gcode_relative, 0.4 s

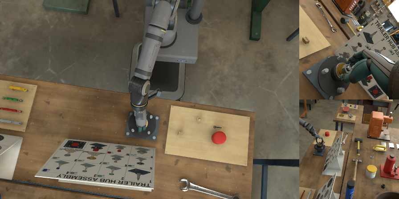R 535 -60 125, -2 -2 -100, 100 7 -2, 33, tips 13 16 104, 17 62 106, 4 62 105. Base. Camera 685 -26 1172, -23 -1 -97, -8 100 1

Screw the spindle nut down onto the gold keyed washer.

G91 G1 X0.5 Y-0.8 Z0.4 A0.1 B-0.1 C45.5 S33.0
